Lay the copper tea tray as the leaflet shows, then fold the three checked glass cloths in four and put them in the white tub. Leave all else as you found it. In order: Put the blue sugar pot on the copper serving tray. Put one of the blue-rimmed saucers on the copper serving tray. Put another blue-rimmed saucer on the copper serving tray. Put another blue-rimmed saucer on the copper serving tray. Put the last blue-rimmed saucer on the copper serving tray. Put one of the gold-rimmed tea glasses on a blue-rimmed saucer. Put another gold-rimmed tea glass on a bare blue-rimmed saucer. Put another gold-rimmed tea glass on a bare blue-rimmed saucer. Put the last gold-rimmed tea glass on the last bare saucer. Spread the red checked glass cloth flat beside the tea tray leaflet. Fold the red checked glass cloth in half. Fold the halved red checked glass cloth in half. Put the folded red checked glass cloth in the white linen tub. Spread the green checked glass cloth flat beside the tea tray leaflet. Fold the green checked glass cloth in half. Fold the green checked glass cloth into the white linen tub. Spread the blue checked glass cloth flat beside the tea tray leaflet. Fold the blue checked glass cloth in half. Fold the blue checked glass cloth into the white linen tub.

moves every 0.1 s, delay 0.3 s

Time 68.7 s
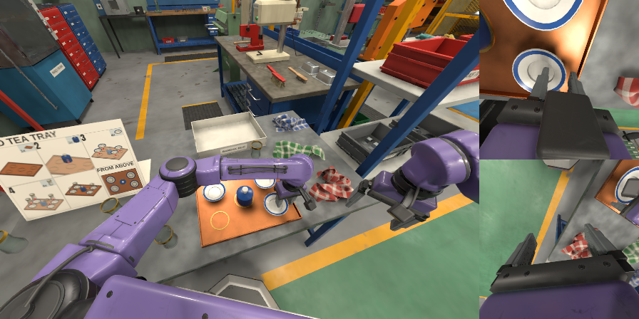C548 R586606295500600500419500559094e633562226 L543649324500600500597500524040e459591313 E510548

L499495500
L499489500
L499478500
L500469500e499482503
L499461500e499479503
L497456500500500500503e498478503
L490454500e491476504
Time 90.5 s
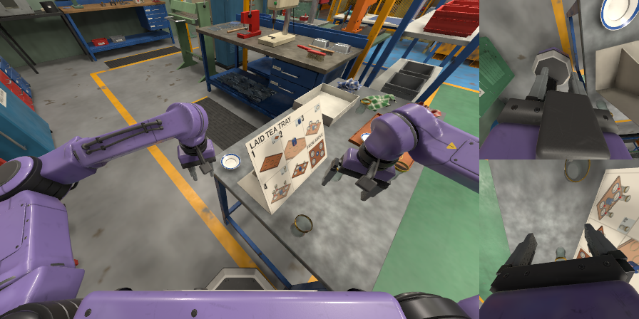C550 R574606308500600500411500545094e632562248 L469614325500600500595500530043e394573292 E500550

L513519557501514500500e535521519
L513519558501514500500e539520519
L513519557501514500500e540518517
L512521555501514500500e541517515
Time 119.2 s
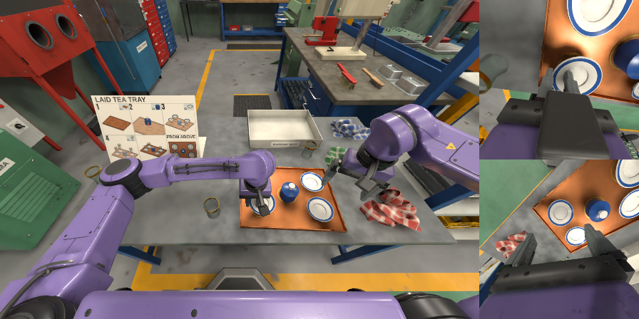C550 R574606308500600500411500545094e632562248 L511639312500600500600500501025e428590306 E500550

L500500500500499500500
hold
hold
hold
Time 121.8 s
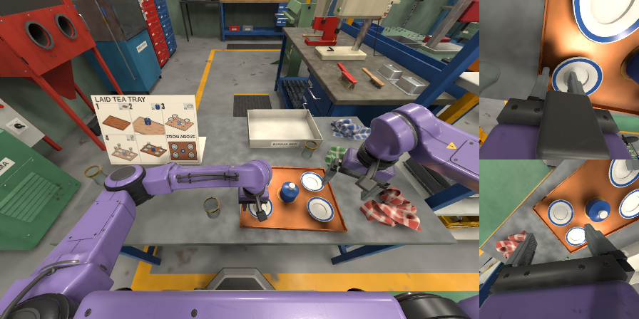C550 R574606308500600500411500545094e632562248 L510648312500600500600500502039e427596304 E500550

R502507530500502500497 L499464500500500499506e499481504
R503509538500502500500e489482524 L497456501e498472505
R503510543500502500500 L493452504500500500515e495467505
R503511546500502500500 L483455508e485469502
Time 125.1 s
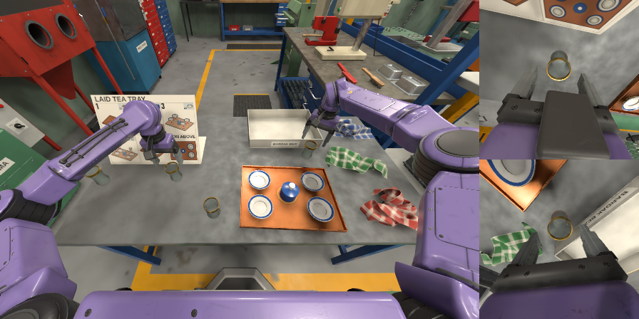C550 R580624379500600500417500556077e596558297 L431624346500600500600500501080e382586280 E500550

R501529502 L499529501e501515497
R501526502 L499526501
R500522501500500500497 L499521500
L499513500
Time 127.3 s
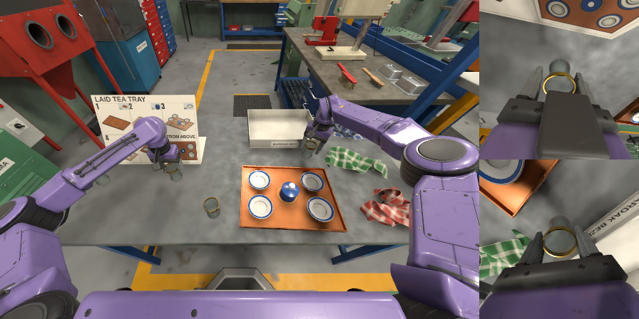C550 R580638379500600500417500556060e596564299 L431638346500600500600500501062e382592278 E500550

hold
R500500500500500500497 L500500499500500500497
L500500500
L500500500500500500497
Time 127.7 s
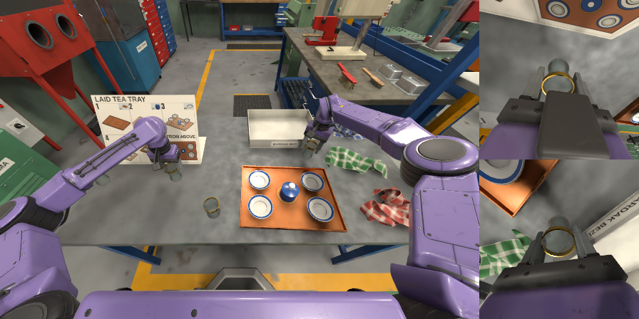C550 R580638379500600500417500556054e595564299 L431638347500600500600500501056e382592278 E500550

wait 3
R500498500 L500496500
R500495499 L500491500
R500490499 L500482500
R500485498 L501474500
R500481498 L506469499e502491505
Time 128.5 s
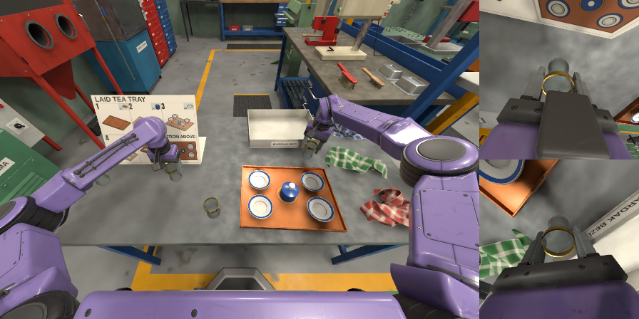C550 R581638379500600500417500556054e595564299 L431638346500600500600500501054e382592278 E500550

R500478498 L513470499e505489509
R500478498 L527476499e511492515
R500477497 L540482499e517494520
R499479495 L552489498e523496525
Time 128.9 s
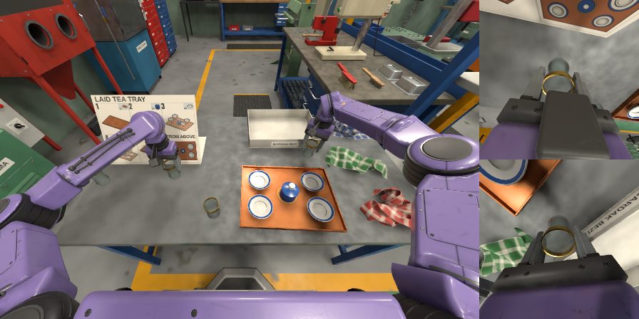C550 R580634379500600500417500556054e596563298 L431632346500600500600500501054e382589279 E500550

R499481492 L559493497e528496528
R498486485500501500500 L563496497e533497530
R497490479 L564497497e535497529
R497493473 L565497497e537496528
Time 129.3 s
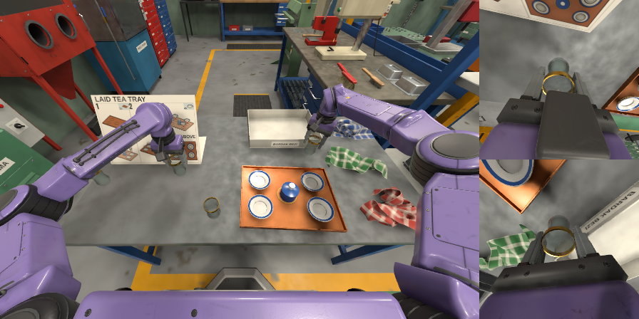C550 R580628378500600500417500556054e597559297 L440626346500600500600500501054e386587284 E500550

R497496469500501500500 L566498496e540497527
R497497466500502500500 L566497496e543497526
R496498466 L566497496e547497525
R495498466 L565497497e547495522
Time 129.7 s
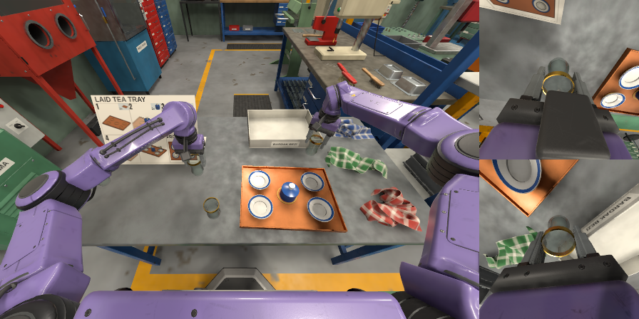C550 R580625373500600500417500556054e601556293 L459625346500600499600500501054e396586293 E500550

R495498466499501500500 L565497497e550495520
R496498465499502500500 L565498497e551494517
R496499465 L565498497e555495515
R496498466 L564498496e554497511
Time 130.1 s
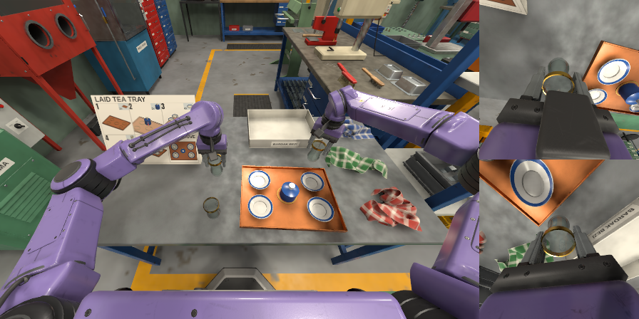C550 R579624364500600501418500558054e608553286 L479624345500600499600500501054e409585301 E500550

R496499466500501501500 L561499496
R496501468 L554502496
R496503471500501500500 L546505496
R496506476 L538507496e535504500
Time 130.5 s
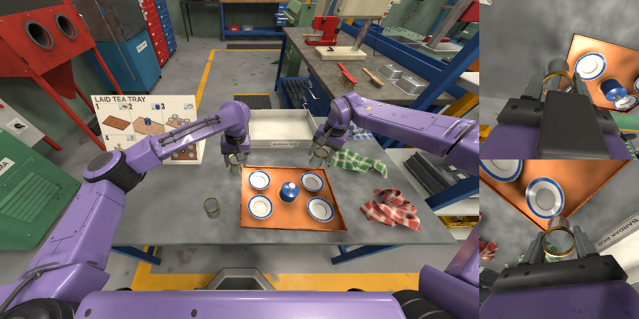C550 R578623353500600500419500559054e614552279 L498624344500600499600500501054e425583306 E500550

R496508480499501500500 L531508496e528504499
R497508486 L524507496e520505498
R498507490 L517506497
R499505494 L510504498
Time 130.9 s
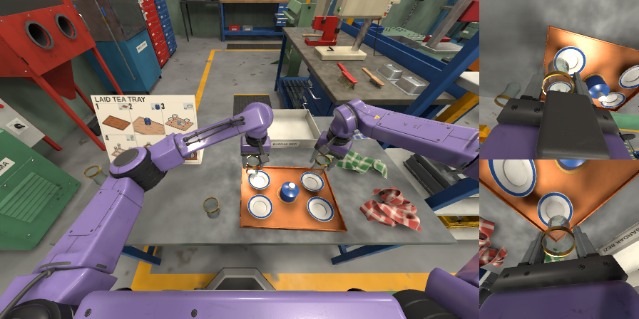C550 R577624344500600500420500560054e619553274 L513624343499600499600501501054e439582307 E500550

hold
hold
hold
hold
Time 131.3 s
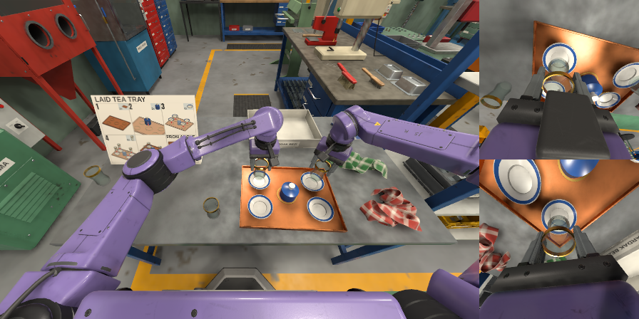C550 R576627341500600500420500560054e621554272 L520627342500600500600500501054e444583307 E500550

R500502499 L500502499
R499506499 L500506499
R499511499 L500511499
R498515499 L500515499
R498517499 L500517499
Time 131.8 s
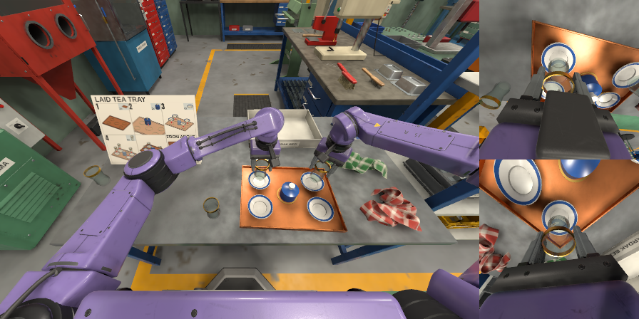C550 R576627340500600500420500560054e621554272 L520627342500600500600500501054e445583307 E500550

R498516498 L500516499e501511499
R499513499 L500513499
R499511499 L500511499
R500508500 L500508499
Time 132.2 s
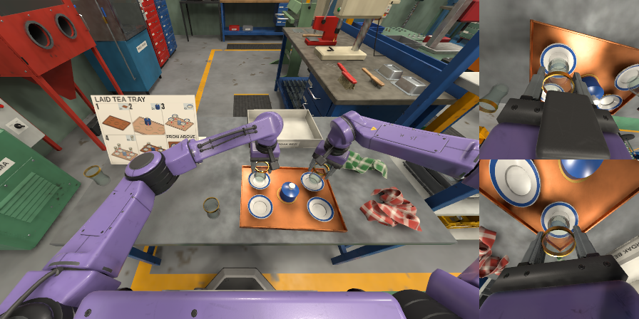C550 R576631340500600499420500560054e621556272 L520631342500600500600500501054e445585307 E500550

R500506500 L500506499
hold
hold
hold
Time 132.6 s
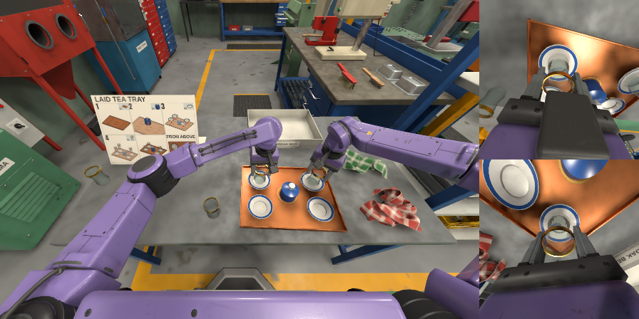C550 R575635340500600499420500560054e621557273 L520635342500600500600500501054e445588306 E500550

hold
R500500499500500500522 L500500500500500500522
hold
hold
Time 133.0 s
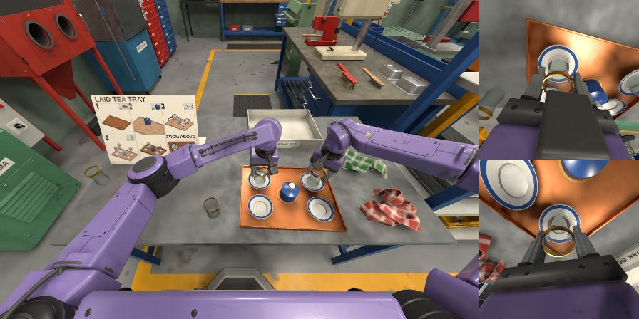C550 R575636340500600500420500560054e621557273 L520635342500600500600500501054e445588306 E500550

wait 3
R499495500 L500495500
R499489500 L500489500
R499479500 L500478500e500490501
R499470500 L499469500
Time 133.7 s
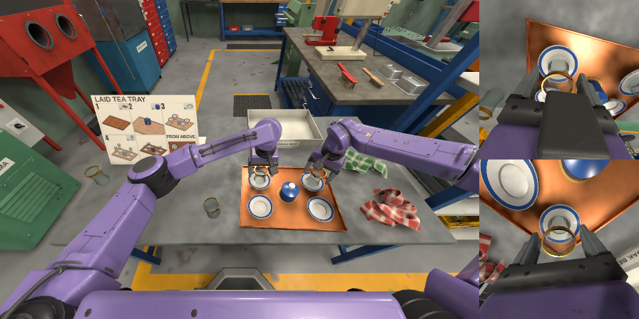C550 R576636340500600500420500560076e621557273 L520636342500600500600500501076e445588306 E500550

R498464499 L495462500
R495463498 L488462500
R487468496 L473467502e475484502
R478475493 L458476503e462491501
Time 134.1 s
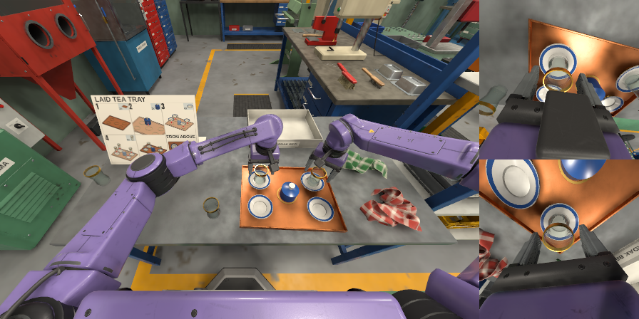C550 R575631340500600500420500560076e621556272 L520631342500600500600500501076e445586307 E500550

R469483491 L444485505e451498499
R462490489 L434491505e441499495
R458494487500499500500 L428495505e438502491
R456497486 L425497504500499500500e437503487
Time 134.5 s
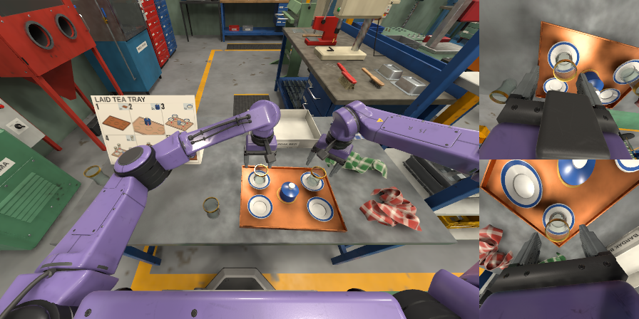C550 R572621339500600500420500560076e620552271 L514621342500600500600500501076e439580308 E500550

R455498486500497500500 L425499502500497500500e437504482
R455499486500495500500 L424501501500495501500e440503479
R455499485500492500500 L424501500499493501500e442503475
R456500485500491500503 L424502500499493501503e445503472
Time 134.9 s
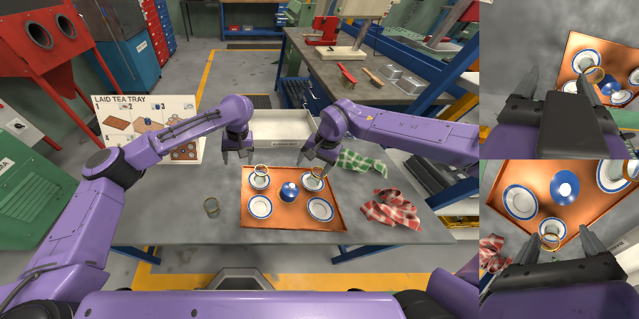C550 R561619335500600500420500560076e617549274 L495618344501600500600499501076e422581305 E500550

R456501485500490500500 L424502499499492500500e446502468
R456501485500490501500 L424502499500492501500e451501467
R455501485500490501500 L424502499500492500500e453500464
R455500485500489501500 L424501499500492501500e458502463
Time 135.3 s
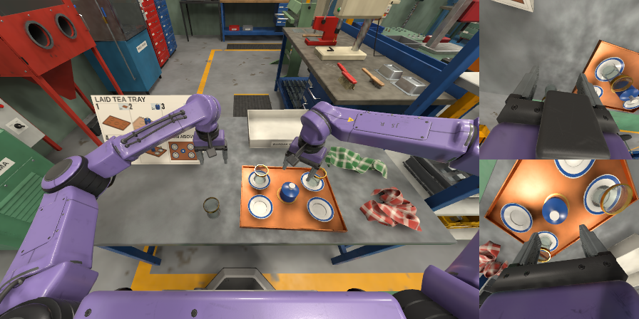C550 R548618331501600500416501555076e612547279 L473618344501600500600499506079e404582299 E500550

R456501485500489500500 L424502498499492500500
R456500485500489500500 L425501498499492501500
R456501485500489500500 L425502498499492501500e469498463
R455501485500489501500 L425501499500492501503e472498463
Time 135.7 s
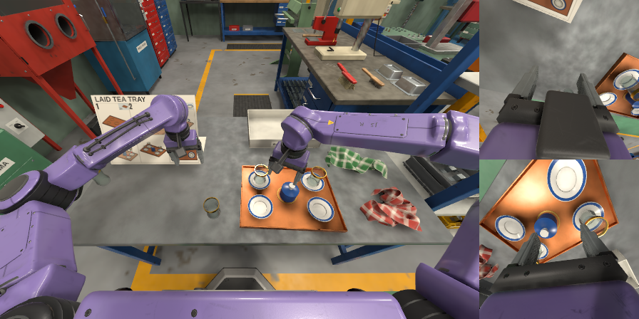C550 R535618327500600500411500545079e605545285 L450619343501600501599499514079e389582288 E500550

R456501485500489501503 L425501499500492500500e476499465
R456501485500490501500 L425501499500492500500e479499466
R456501485500490500500 L425501499500492500500e482499468
R455500485500490500500 L425502499500492501500
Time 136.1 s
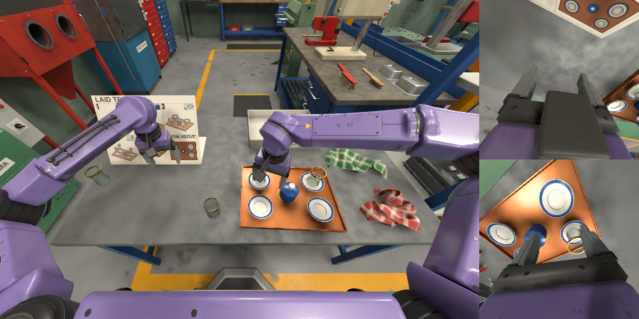C550 R523619323501600500407501536079e596543290 L431619343500600500598500522080e379582277 E500550

R455501485500489500500 L424502499500492501500
R455501485500489501500 L424502499500492501500
R456501485500489501500 L425501498500493500500
R457501485500490501500 L425501498500493500500
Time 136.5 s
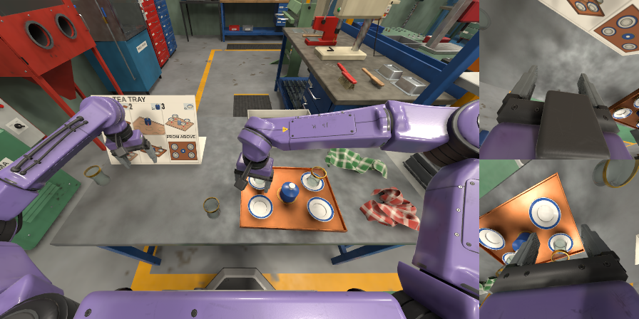C550 R509619318501600500403501525082e586542295 L406620343501600500595499530082e373582267 E500550

R459502486500491500500 L428502498500493501500e496499489
R461504487500493500500 L432503498500493501500e498501494
R465507488500495500500 L440505498e499502496
R468509490500497501500 L449506498500496501500e500502499
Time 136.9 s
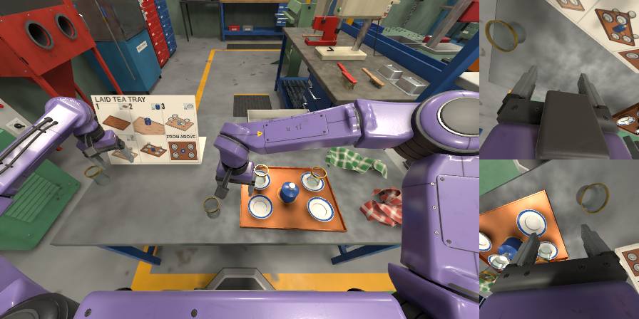C550 R495619313500600500401500514082e575542298 L383620342501600500593499538082e371580260 E500550

R472511491 L459508498e500501499
R475511492 L467509498e501504500
R480509493 L475507498e500502500
R485507495 L483506499
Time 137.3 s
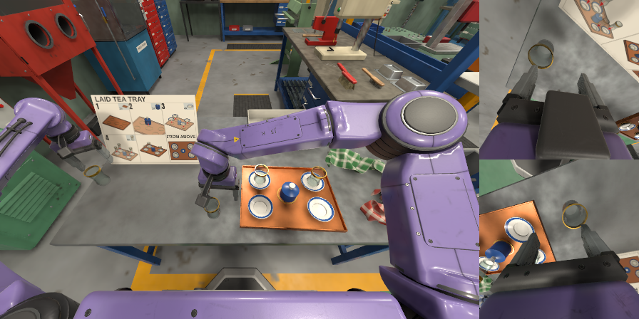C550 R484621309501600500400501508082e564543300 L364621341501600500590500543082e370580259 E500550

R491504497 L489504499
hold
hold
hold
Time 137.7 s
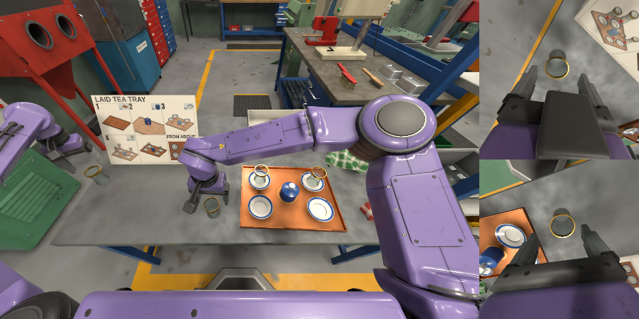C550 R477624307500600500400500507082e558545301 L355624341500600500590500544082e370581259 E500550

hold
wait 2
L501499500
hold
hold
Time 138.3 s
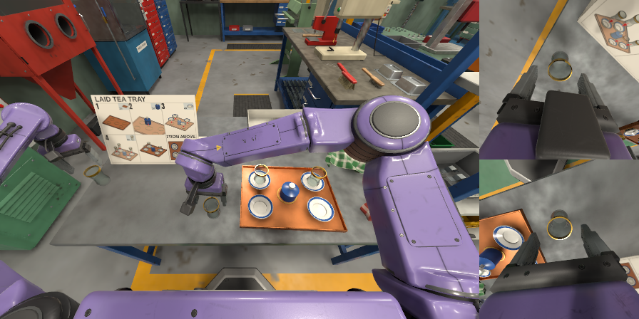C550 R476624307500600500400500507082e557546301 L354624341500600500590500544082e370581259 E500550

L501500499
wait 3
R500504500 L500504500
R500510500500500500497 L501509500500500500497
R500518500 L501517500
R500524501500500500497 L501523500
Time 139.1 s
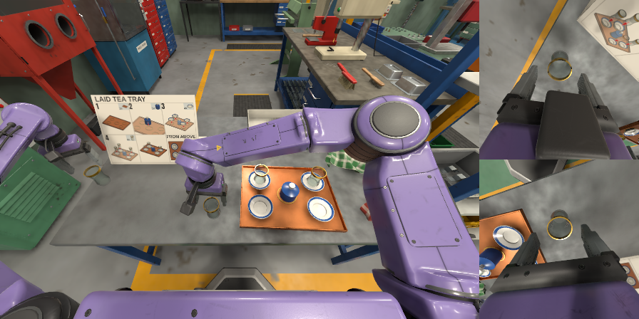C550 R476624307500600500400500507082e557546301 L354624341500600500590500544082e370581259 E500550

R500527501 L501527501
R500528501 L501529500500500500497
R500525501 L501526500
R500521500 L501521500
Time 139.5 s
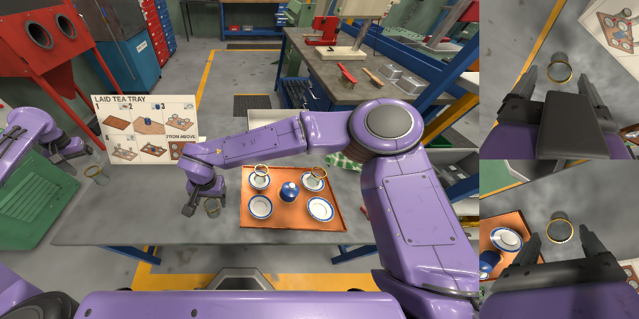C550 R476628307500600500400500507076e556548302 L354628341500600500590500544079e370581259 E500550

R500514500 L501513500
L501507500
hold
hold
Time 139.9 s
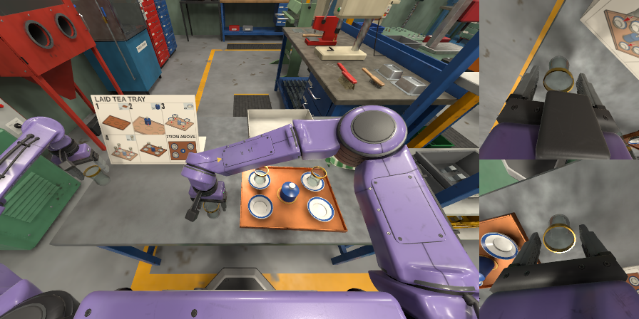C550 R476636307500600500400500507076e555552304 L354636341500600500590500544076e370583258 E500550

hold
R500500500500500500497 L500500500500500500497
hold
L500500500500500500497
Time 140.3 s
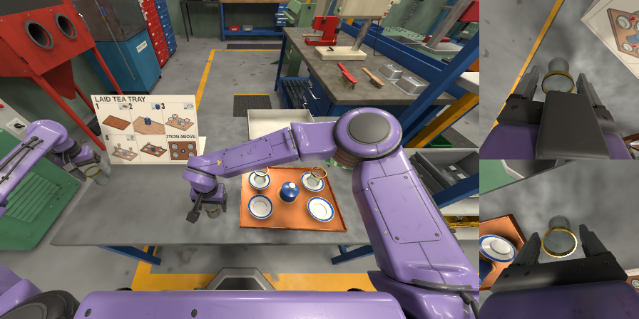C550 R476638307500600500400500507076e555553304 L355638341500600500590500544076e370583258 E500550

hold
L500499500500500500497
hold
R501499500500500500497 L500499500500500500497
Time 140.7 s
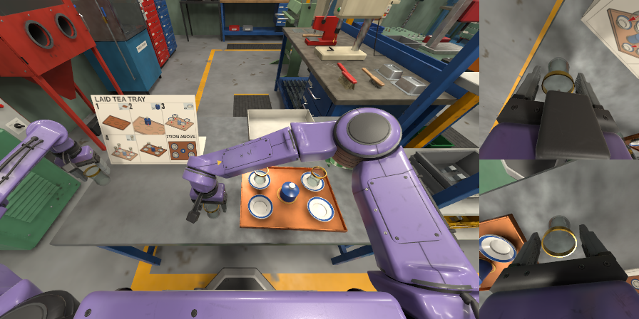C550 R476638307500600500400500507076e555553304 L355638341500600500590500544070e370583258 E500550

hold
R501499500500500500497 L500500500500500500497
R500500500
R500500500500500500497 L500500500500500500497
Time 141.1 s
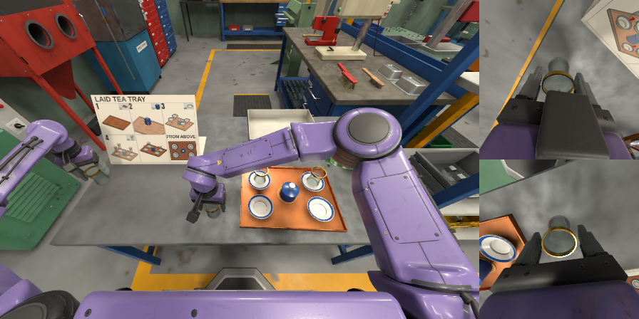C550 R476638307500600500400500507070e554553304 L354638341500600500590500544064e370583258 E500550

hold
R500500500500500500497 L501500500500500500497
hold
R500500499500500500497 L501500500500500500497
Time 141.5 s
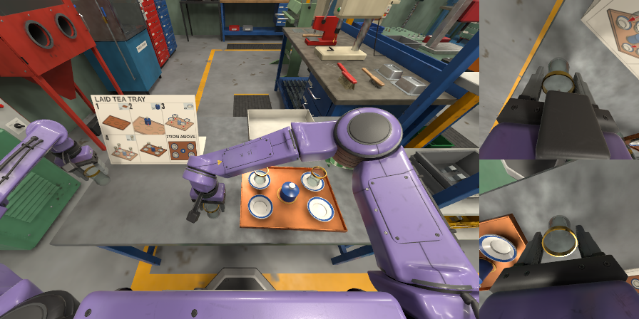C550 R476638307500600500400500507064e555553304 L354638341500600500590500544058e370583259 E500550

hold
R500500500500500500497
R500500500
R500500500500500500497
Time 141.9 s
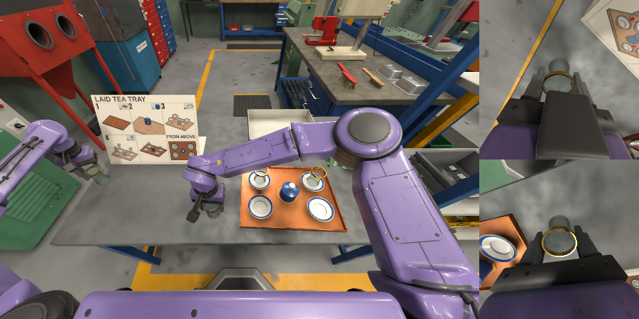C550 R476638307500600500400500507058e555553304 L355638341500600500590500544053e370583259 E500550

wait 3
R500496500 L500495499
R500491500 L501489499
R500482500 L502479499
R501475500 L506471499
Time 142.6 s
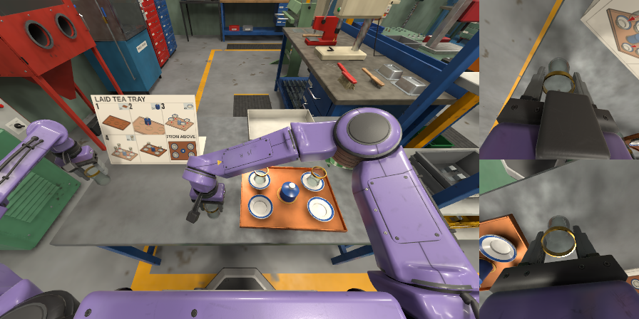C550 R476638307500600500400500507054e554553304 L355638341500600500590500544053e370583259 E500550

R502469500 L515468497500501500500
R505466500 L526470496500502500500
R512469499500501500500 L541477493500503500500
R521475498500503500500 L554485490500504500500e497497488
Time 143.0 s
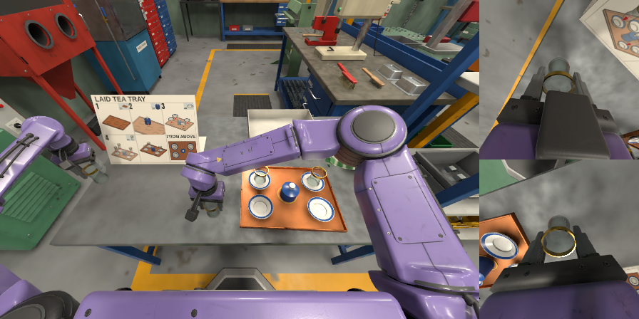C550 R476634307500600500400500507054e555551303 L355634340500600500590500544053e370582258 E500550

R533484497500505500500 L565492487500505500500e497500489
R542490496500506500500 L572496486500506500500
R549495496500507500500 L575497485500507499500
R552497496500508500500 L576498486500507499500
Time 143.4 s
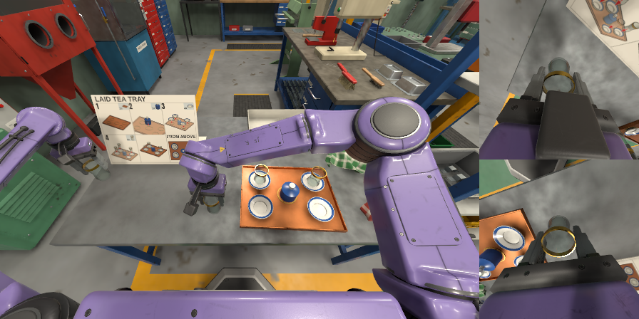C550 R479625307500600500400500508054e559546302 L365626339500600500591500542053e369580256 E500550

R553499496500508499500 L576499485500507499500
R553499495499508499500 L576499485499506499500
R553499495499508499500 L576499485499506500500
R553499495499508500500 L576499486499506500500e507507521
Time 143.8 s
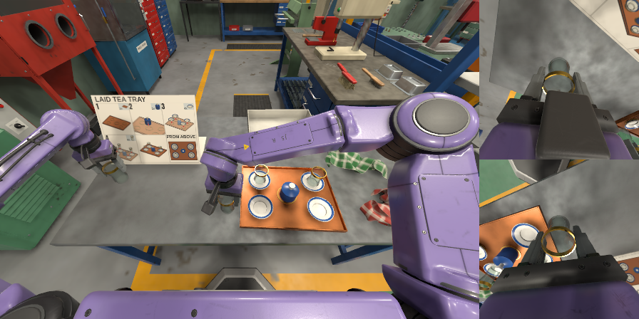C550 R492623306499600500401499515054e572544300 L386625335500600500593500536053e369580254 E500550

R553499495500508500500e549498475 L576499486500507500500e510509526
R553499495500508500500 L575498486500507499500e513509530
R553498495500508499500 L575498485500507499500e516509533
R553499495500508499500 L574498485500506499500
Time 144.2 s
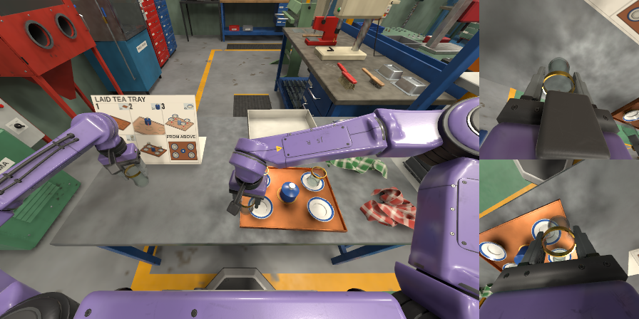C550 R507622305500600500403500523054e587543295 L408625331499600500595501530053e370581258 E500550

R553499495500508499500 L575498485500506500500
R553499496500508500500 L575498486500506500500
R552499497500507500500 L575498486500507500500e533503546
R550499497499507500500 L575498486500507499500e536503545
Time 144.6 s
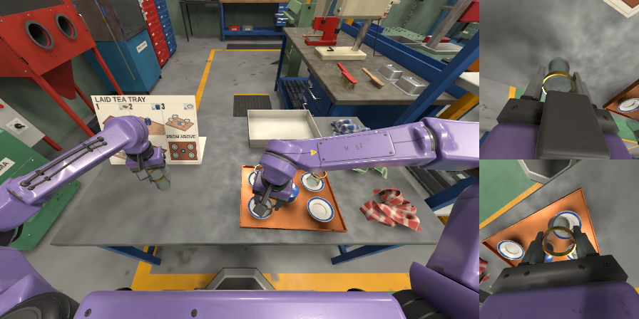C550 R523622304500600500405500531054e602544287 L430625328500600500597500523053e374584267 E500550

R547500499500507499500 L575499485500507499500e541503545
R545500501500506499500 L574498485500506499500e546500544
R543501503500506499500 L574499485500506500500e551498543
R541501505500505499500 L574498486500506500500e554498540
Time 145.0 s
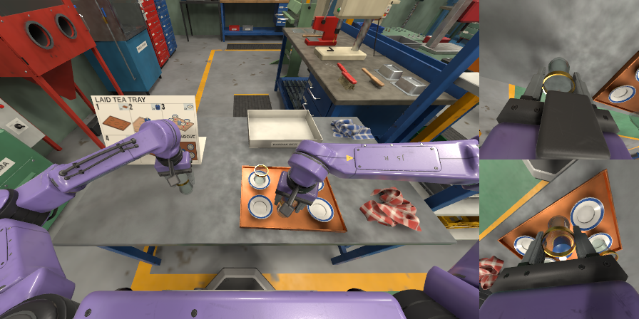C550 R538622303499600500407499538054e615547275 L453624324499600500599501517053e383584281 E500550

R540502505500505499500 L575498486500506500500e558498537
R540502505500505499500 L575498486500506499500e562496533
R540502505500505499500 L574499486500506499500e563497528
R539502506500505500500 L572499486500506499500e564496523
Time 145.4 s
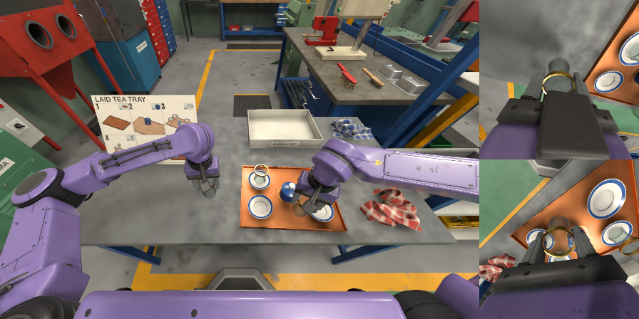C550 R552622304499600500410499544054e625553264 L475624320500600500599500511053e397584294 E500550

R537503506499504500500 L567502487500506499500e561499517
R533505508499504500500 L561504488e556502512
R528507509 L551507491e549503508
R521510510500502499500 L541509493e538506504
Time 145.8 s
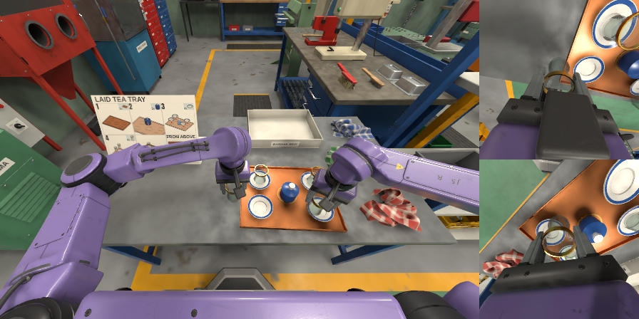C550 R563623305500600500412500548054e630561255 L497623316500600500600500504053e416583304 E500550

R515509510 L530508495e529506502
R510507507 L521506497
R505505505 L512504498
L506502499
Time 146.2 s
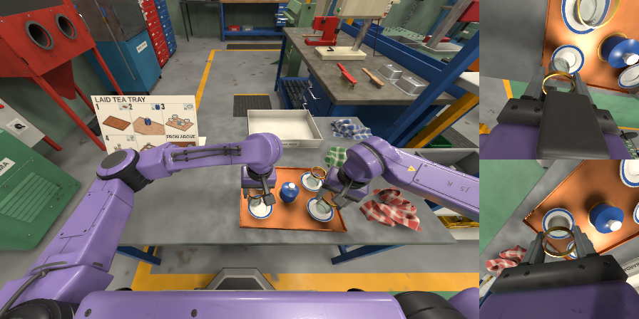C550 R572625308499600500414500551054e632567250 L514625313500600500600500501053e431583307 E500550

hold
R500500500
hold
hold
